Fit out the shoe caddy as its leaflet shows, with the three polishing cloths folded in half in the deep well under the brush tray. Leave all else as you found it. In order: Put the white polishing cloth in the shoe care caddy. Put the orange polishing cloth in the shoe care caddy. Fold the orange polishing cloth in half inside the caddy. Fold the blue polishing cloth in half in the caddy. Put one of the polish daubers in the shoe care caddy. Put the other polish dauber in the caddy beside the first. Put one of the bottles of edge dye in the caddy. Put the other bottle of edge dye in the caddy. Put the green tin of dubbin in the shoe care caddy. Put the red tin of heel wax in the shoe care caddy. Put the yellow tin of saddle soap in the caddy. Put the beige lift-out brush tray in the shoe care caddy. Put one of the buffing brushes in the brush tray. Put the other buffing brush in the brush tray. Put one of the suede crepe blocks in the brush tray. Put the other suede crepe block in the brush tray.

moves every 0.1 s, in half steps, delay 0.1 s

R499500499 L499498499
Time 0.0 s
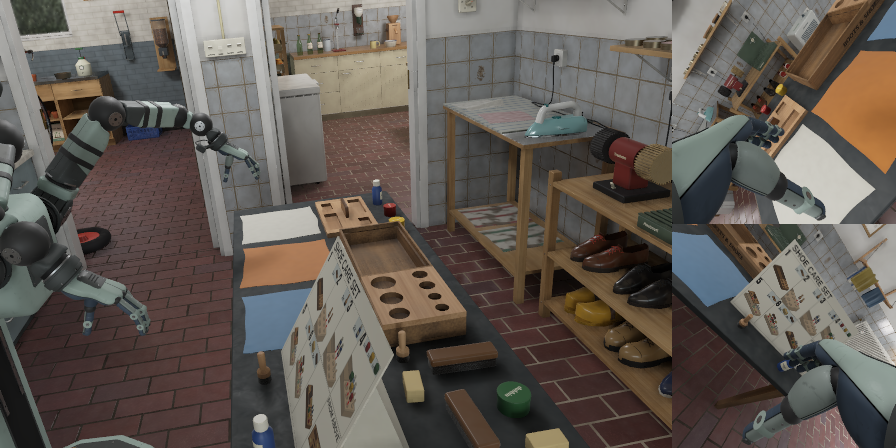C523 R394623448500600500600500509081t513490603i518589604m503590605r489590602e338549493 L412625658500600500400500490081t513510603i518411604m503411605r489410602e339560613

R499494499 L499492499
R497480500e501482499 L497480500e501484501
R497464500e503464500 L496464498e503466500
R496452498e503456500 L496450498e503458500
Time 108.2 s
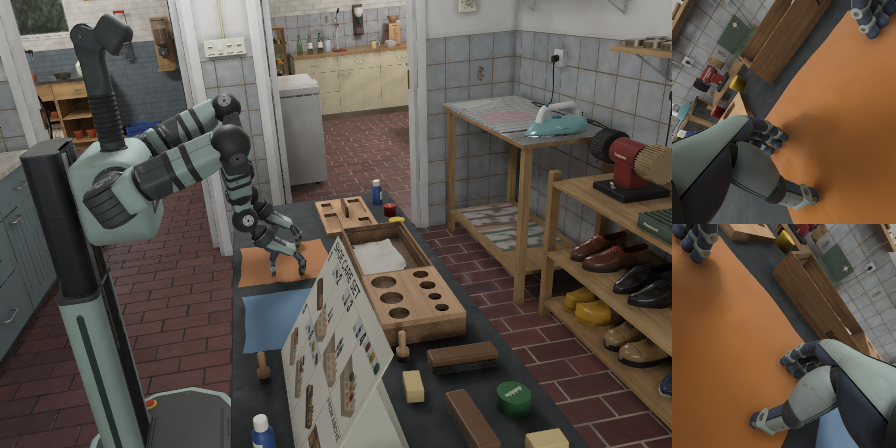C523 R449678595499600500599501514064t512501605i518577605m503577605r489578602e430574556 L443678640499600500401499486064t513499605i518423606m503423605r489422603e405573674

L499502499
hold
Rm501501501
Lm500499501
hold
Rm501501501 Lt501494500
Lt502481500
Lt502477501
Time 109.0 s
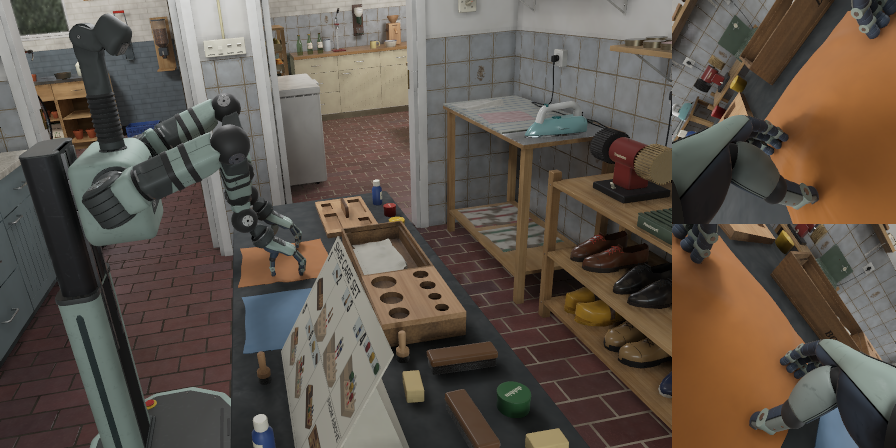C523 R449678595500600500599500513064t512501605i518577605m503577605r489578602e430574557 L443678640499600500401499486061t513497605i518423606m503423605r489422603e405573673

Lt501480501
R497504500 Lt502482499
L500504500
hold
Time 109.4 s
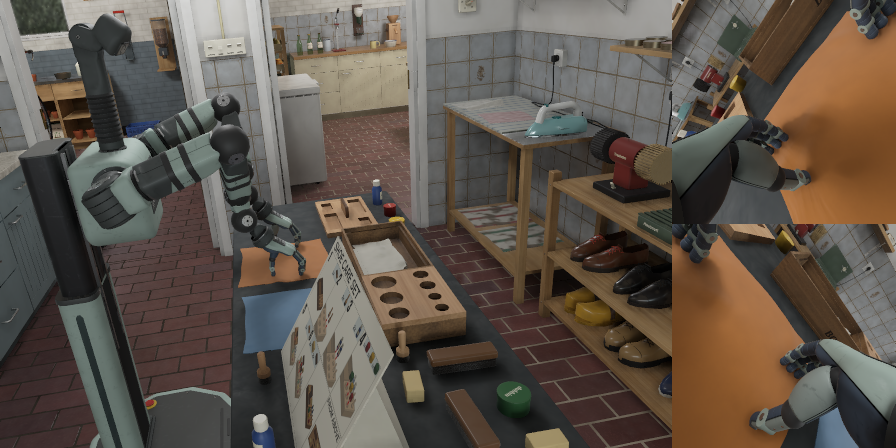C523 R449678595500600500599500513064t512501605i518577605m503578605r489578602e430574557 L442678640499600500401499487044t515479606i518423606m503421606r489422603e405573673

hold
Rm501501501
Lt500497500
hold
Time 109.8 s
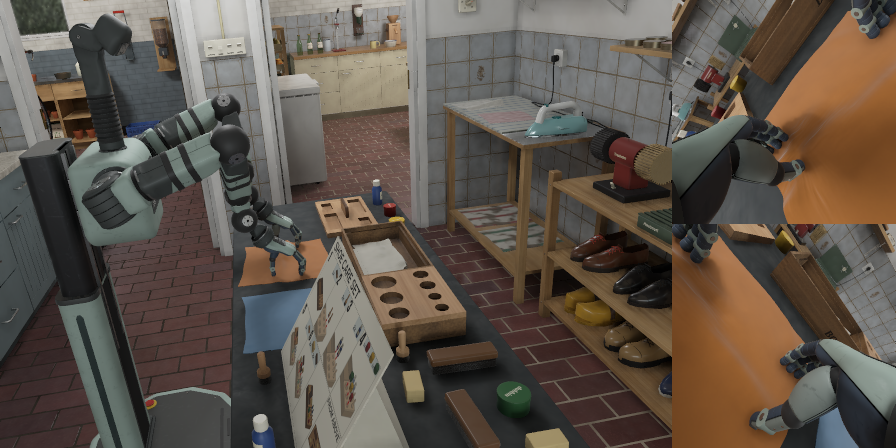C523 R449678595500600500599500513064t512501605i518577605m503577605r489578602e430574557 L443678640499600500401499486033t516469605i518423606m503423605r489422603e405573674

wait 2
Rt501506500
Rt503519500
Rt502522501
Rt502520501
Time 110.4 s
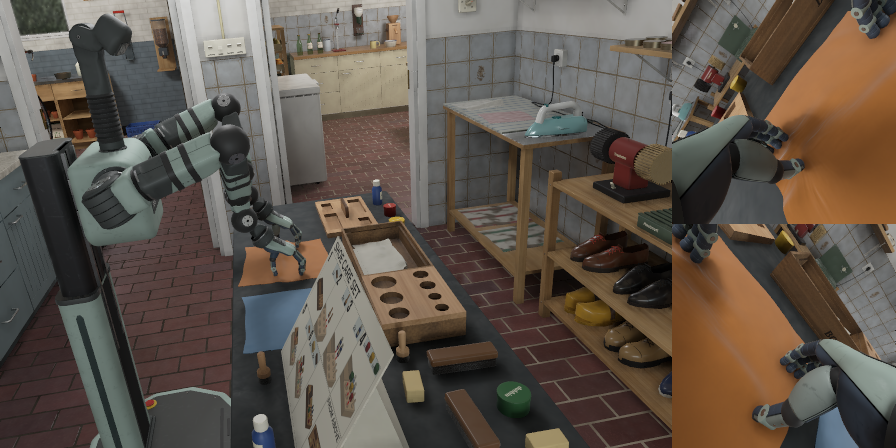C523 R449678595500600500599500513054t513510605i518577605m503577605r489578602e430574557 L443678640499600500401499486032t516468605i518423606m503423605r489422603e405573673

Rt502518500
hold
hold
hold
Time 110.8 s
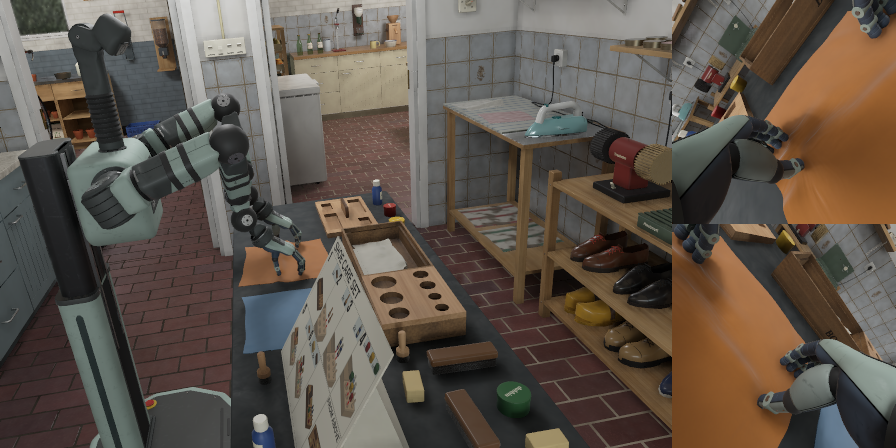C523 R448678595499600500599501514047t514519607i518577605m503579606r489578602e430574556 L443678640499600500401499486032t516467605i518423606m503423605r489422603e405573673

hold
hold
R503504500500500503500 L500502500498500504500
hold
R501502501498500504500 L499500499500500506500
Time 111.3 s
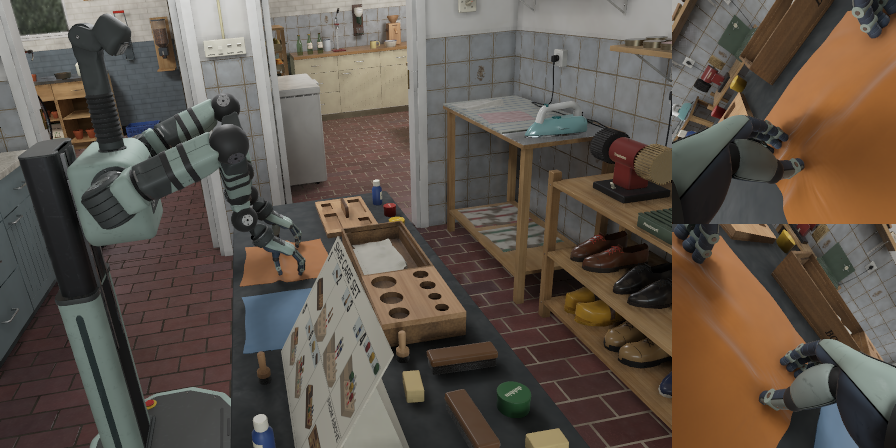C523 R449678595498600500599502514039t515526606i518577605m504579606r489578602e430574556 L443678640499600500401499486032t516467605i518423606m503423605r489422603e405573674

R497500500498500507500 L497498500498500507500
R497500500 L499498499498500507500
R497500500500500506500 L499498499500500506500
hold
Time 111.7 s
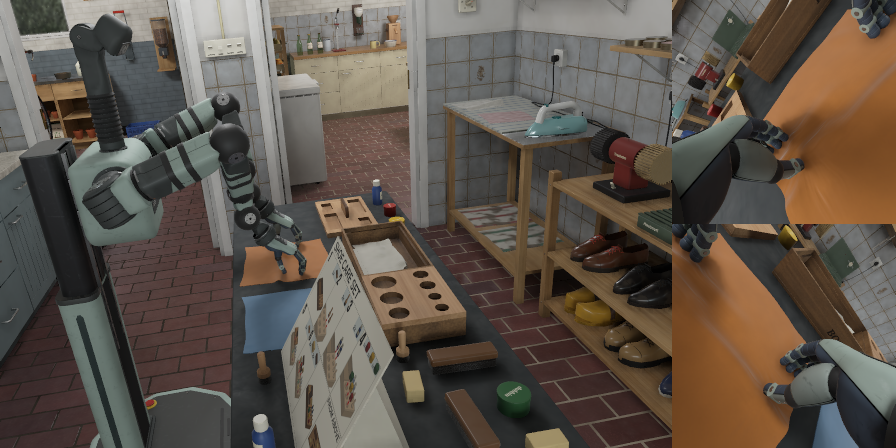C523 R449677595495600499599505513033t516532605i518577605m504577606r489578602e430573555 L443678640495600499401495486032t516467605i518423606m503423605r489422603e404572674

hold
L497500500499500501500t500503500
Lt499512500
Lt499513500
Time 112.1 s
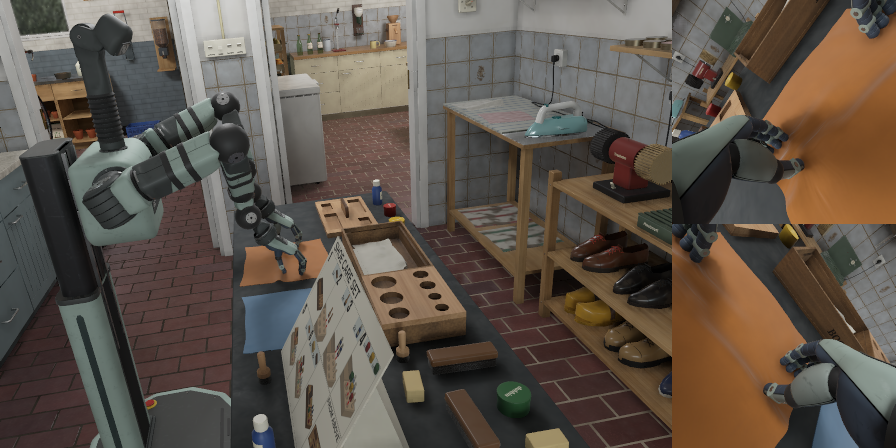C523 R449677595494600499599506513033t516532605i518577605m504577606r489578602e430573555 L443677640494600499401493486033t516468605i518423606m503422606r489422603e404572674

Lt499515500
Lt499511500
hold
hold
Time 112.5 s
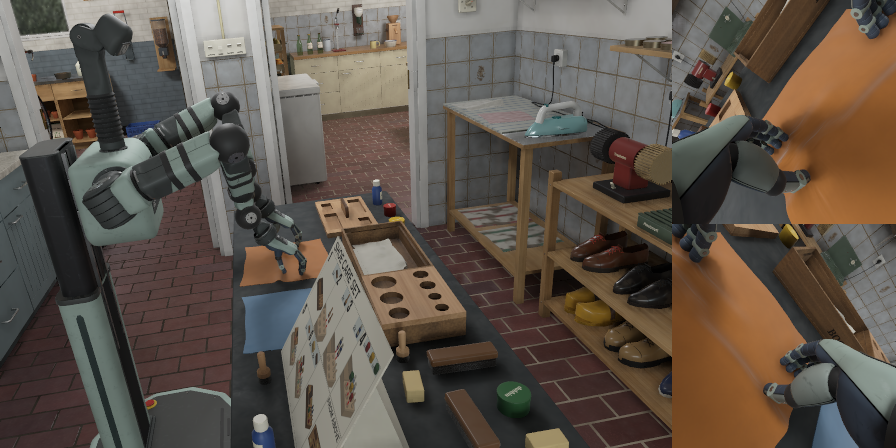C523 R449677595494600499599506513033t516532605i518577605m504578606r489578602e430573555 L443677640493600499401493487048t515483605i518423606m503422606r489422603e404572674

hold
hold
Rt500497499
Rt499488499
Rt499483500
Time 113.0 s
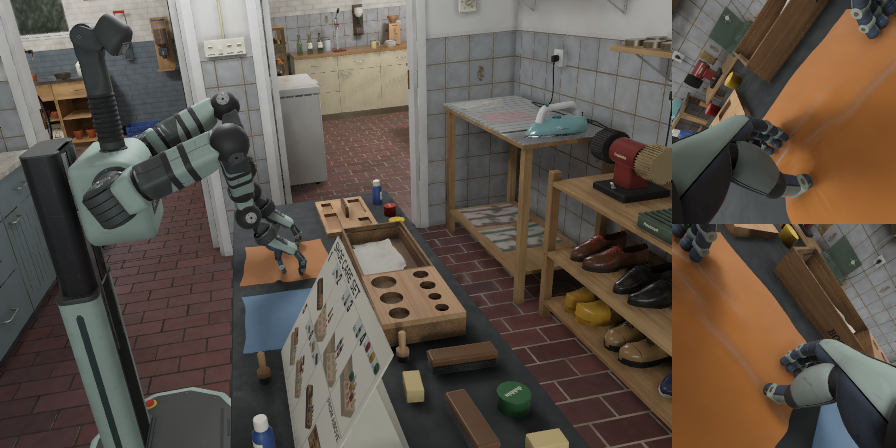C523 R449677595494600499599506513034t516531605i518577605m504578606r489578602e430573555 L443677640493600499401493487051t514486605i518423606m503422606r489422603e404572674

Rt498480500
Rt498482500
hold
hold
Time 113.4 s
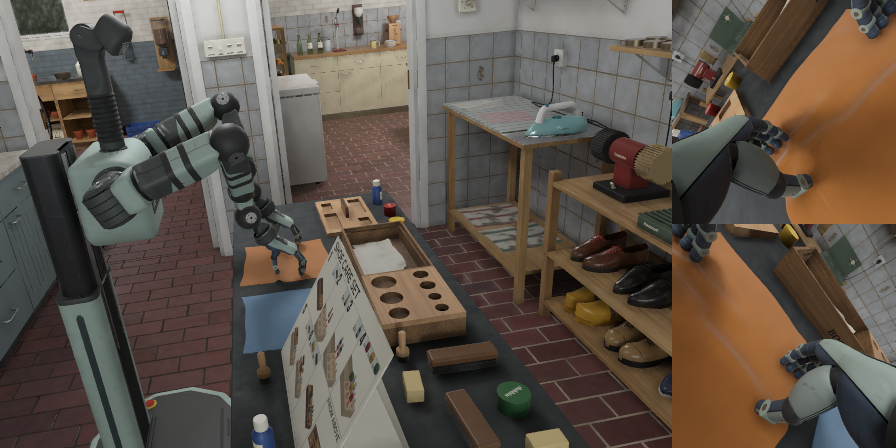C523 R449677595494600499599506513055t514510605i518577605m504578606r489578602e430573555 L443677640493600499401493487051t514486605i518423606m503422606r489422603e404572674

hold
hold
R497502500501500499500 L499502499501500499500
L499502499500500497500
R496504501502500496500 L499502499500500494500
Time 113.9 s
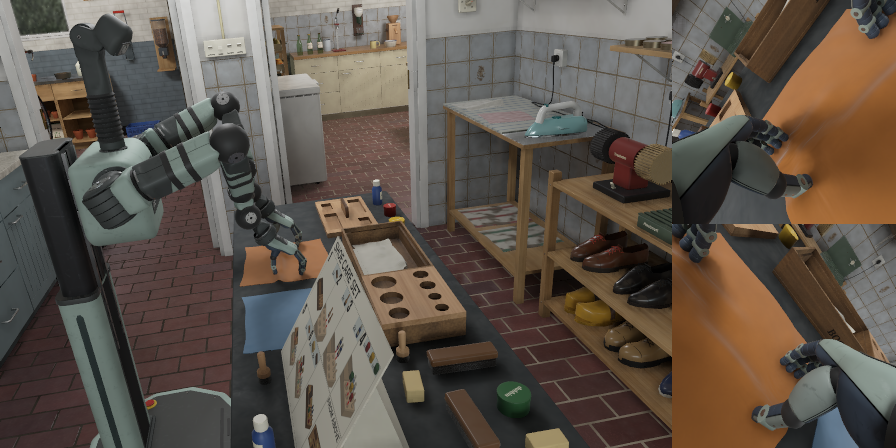C523 R449677595494600499599506513059t513506605i518577605m504577606r489578602e430573555 L443678640494600499401494487051t514486605i518423606m503422606r489422603e404572674

R496504501502500496500 L497502500500500494500
R494504500502498496500 L497502500500500494500
R497504500500498494500 L499502499500500494500
R497504500500500494500 L499502499502500496500
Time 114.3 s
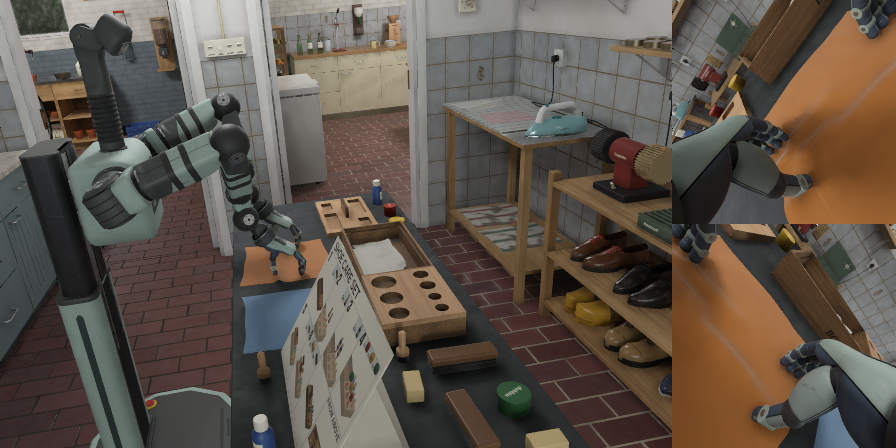C523 R449678595498600500599502513059t513506605i518577605m503578606r489578602e430573556 L443678640498600500401498486051t514486605i518423606m503422606r489422603e405573674

L499502499502500496500
R497502500501500499500
hold
hold
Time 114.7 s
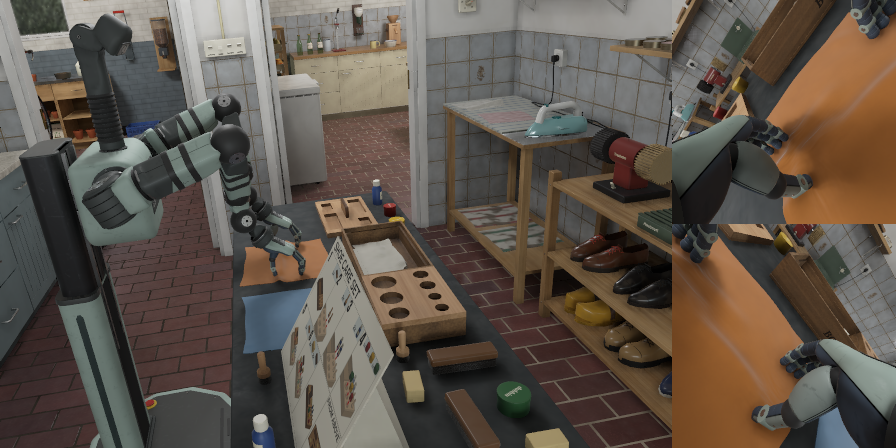C523 R449678595501600500599499513059t513506605i518577605m504577606r489578602e430574558 L443678640501600500401501486051t514487605i518423606m503423606r489422603e405573673

hold
Lt502487500
Lt502478498
hold
Lt503476496
hold
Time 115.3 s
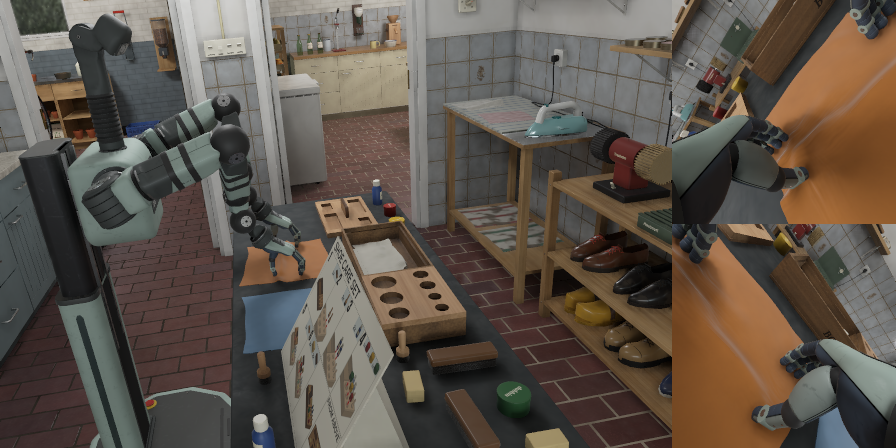C523 R449678595502600500599498513059t513506605i518577605m504578606r489578602e430574558 L442678640501600500401501487043t515478606i518423606m503422606r489422603e405573673

hold
hold
hold
hold
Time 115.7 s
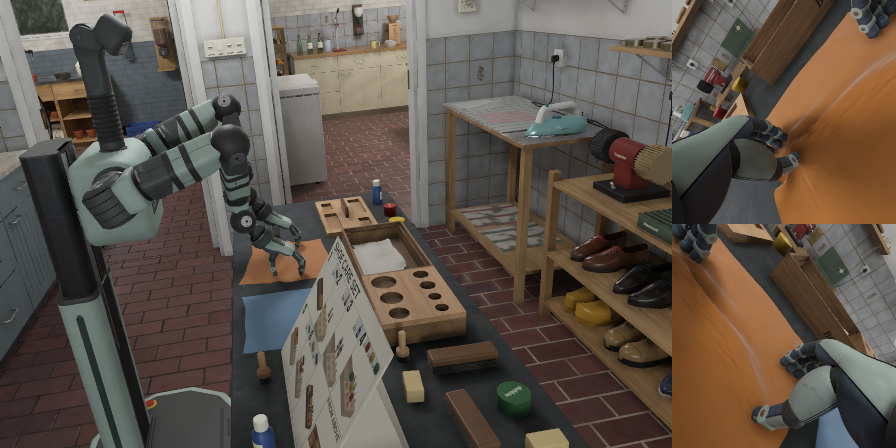C523 R449678595502600500599498513059t513505605i518577605m504577606r489578602e430574558 L443678640501600500401501486024t517460602i518423606m503423606r489422603e405574673

Rt502513500
Rt502519501
Rt502523499
Rt502523498
Rt503525497
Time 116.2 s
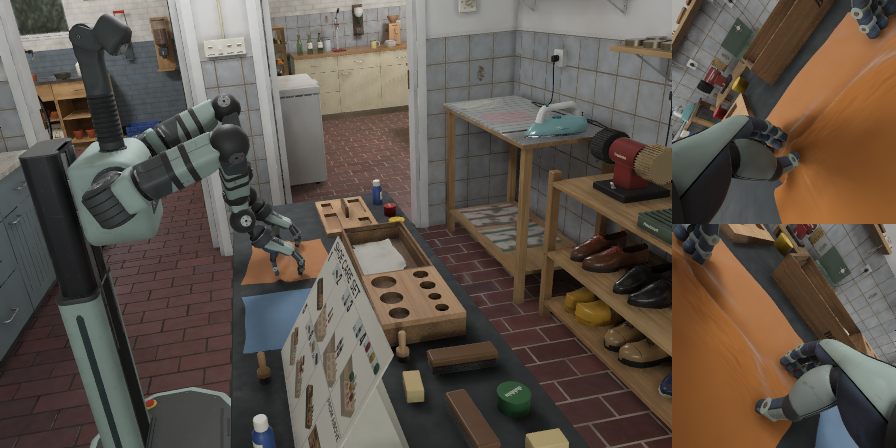C523 R448678595501600500599499514050t514515606i518577605m504579606r489578602e430574558 L443678640501600500401501486024t517459602i518423606m503423606r489422603e405574673

Rt503522496
hold
hold
hold
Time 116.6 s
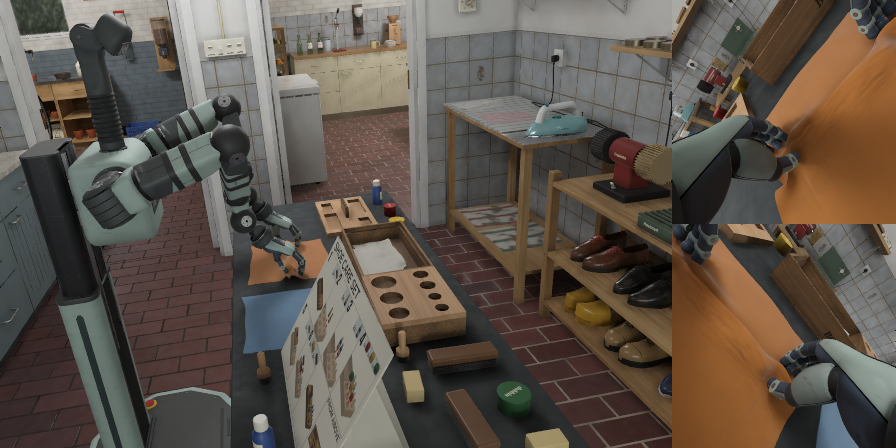C523 R449678596501600500599498513025t517539602i518577605m504577606r489578602e430574558 L443678640501600500401501486023t517459602i518423606m503423606r489422603e405574673

Lt499505502
Lt498508503
hold
hold
hold
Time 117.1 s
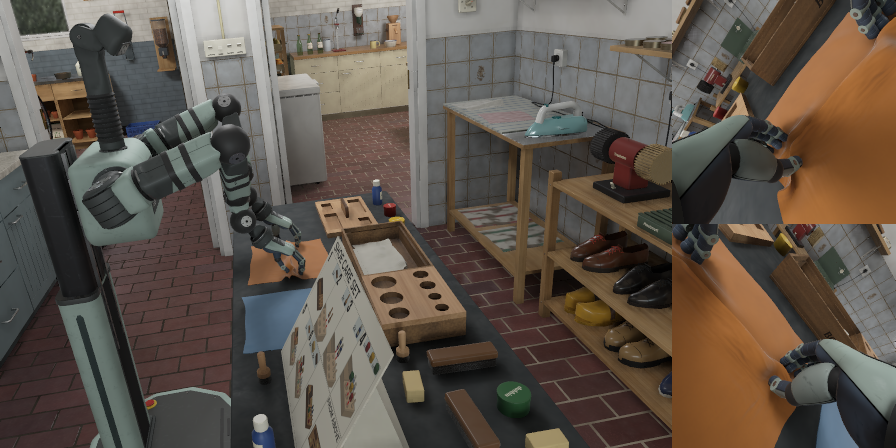C523 R449678596502600501599498513023t517541602i518577605m504577606r489578602e430574558 L443678640501600500401501486029t516465604i518423606m503423606r489422603e405574673

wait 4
Li499512500m500512500r501512500
Li500511501m499509501r499512500
Li501508501m499508502r498510501
Lt500501500i501507501m499508501r499509501
Li501508501m500509501r500508501
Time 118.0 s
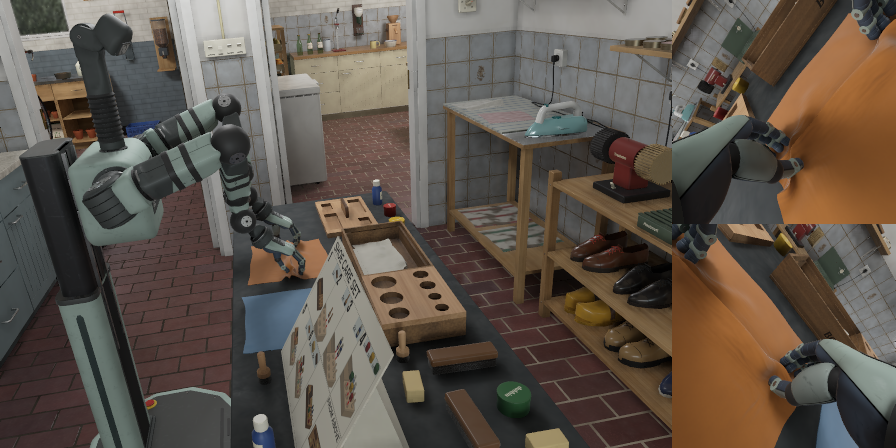C523 R449678596502600501599498513023t517541602i518577605m504577606r489578602e430574558 L443678640502600500401502486024t516467605i518432606m503429607r488433603e405573673

Li500509500m500510500r501509500
Li500510500m500510500r501510499
Li499511499m500510499r501510499
Li499510499m500510499r501509499
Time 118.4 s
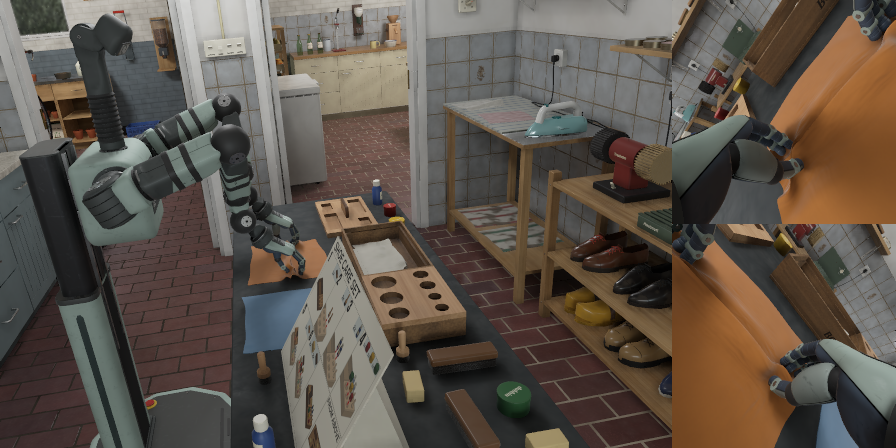C523 R449678596502600501599498513023t517541602i518577605m504577606r489578602e430574558 L443678640502600500401502486017t516467605i518439607m503435608r489443603e405573673

Li499510498m500511499
Lm500510498
L494504500m501510498
hold
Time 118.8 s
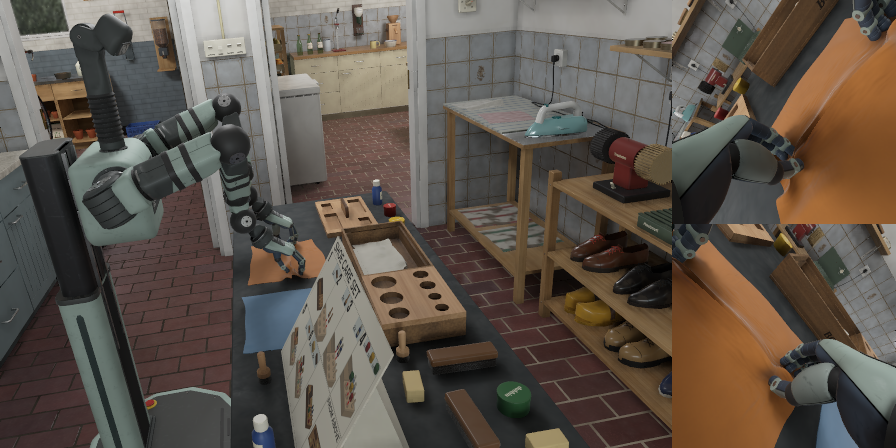C523 R449678596502600501599498513023t517541602i518577605m504577606r489578602e430574558 L443678640502600500401502486008t516468605i517449606m503444607r490452603e405573673

Lm500505499
Rt499492503
hold
Lm500501500
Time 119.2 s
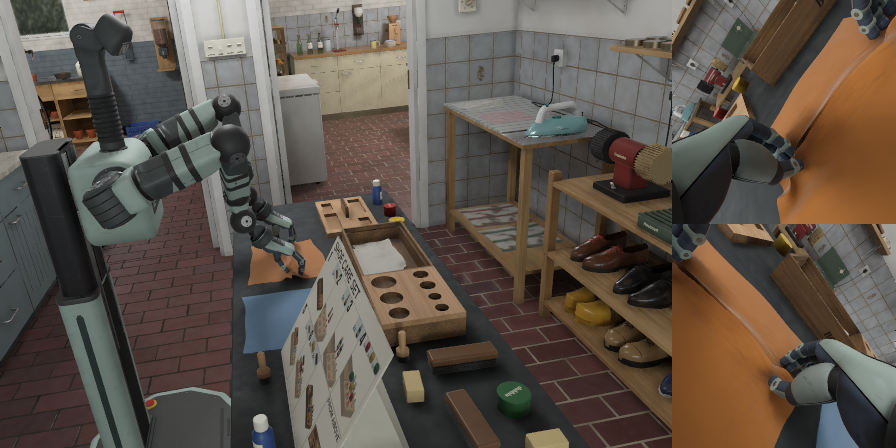C523 R449678596502600500599498513023t517541602i518577605m504577606r489578602e430574558 L443678640501600500401501486004t516468605i517450606m503451605r490452602e405573673

hold
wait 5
Ri500493500m499493499r500493500
Ri500488500m499489500r499487500
Ri502494502m498492502r498490501
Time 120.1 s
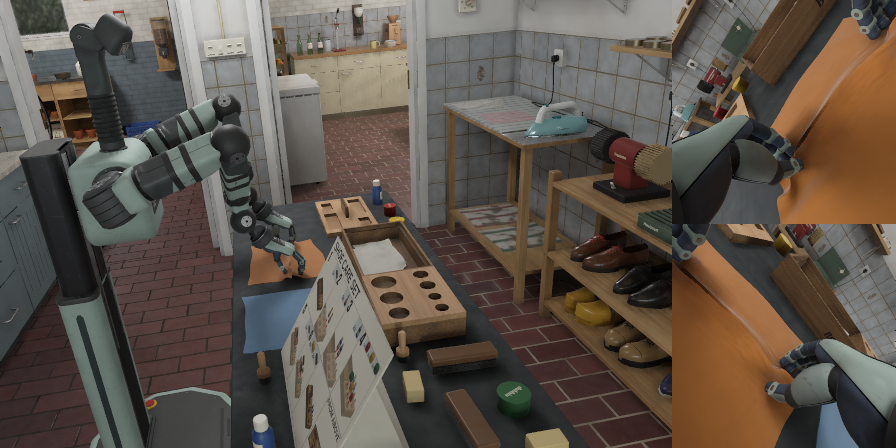C523 R449678596502600501599498513028t516534604i518574605m504575605r489575602e430574558 L443678640501600500401501486004t516468605i517451606m503452605r490452602e405573673

Ri501494502m499493503r498491501
Ri501494501m499493501r500492501
Ri500491500m500491500r501491500
Ri499491500m500490500r501491500
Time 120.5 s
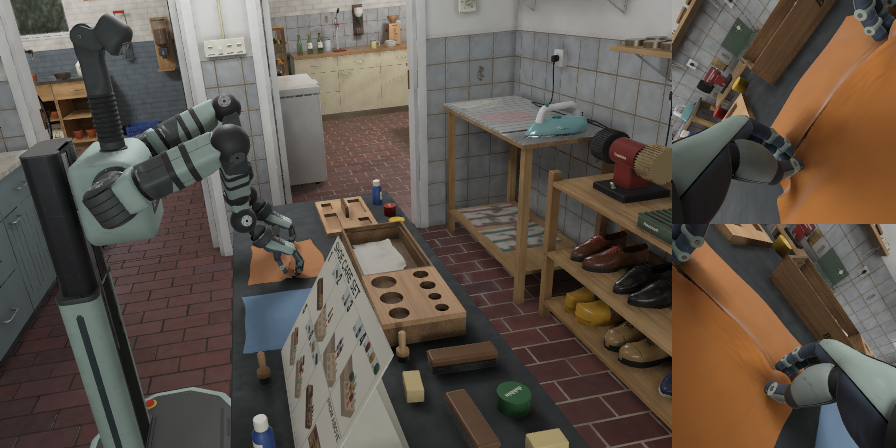C523 R449677596502600501599498514021t516533605i519565607m503569608r488562603e430574558 L443678640501600500401501486004t516468605i517451606m503452605r490452602e405573673

Ri499492500m500490500r501491499
Ri499491499m500490499r501491499
Ri499490499m500489499r501493499
Ri499491499m500489499
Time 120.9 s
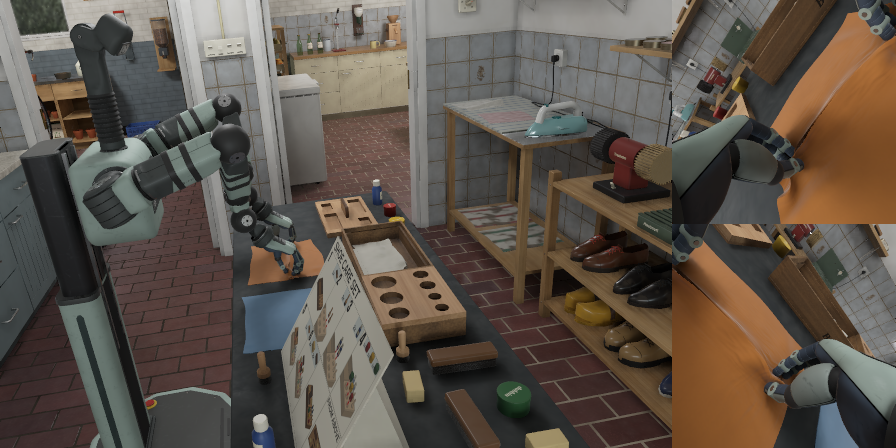C523 R450677596503600501599497514015t516533605i518555606m503566608r489552603e430574558 L443678640501600500401501486004t516468605i517451606m503452605r490452602e405573673

Rm500489499
Ri500497499m500489498
Rm500489498
Rm500489498
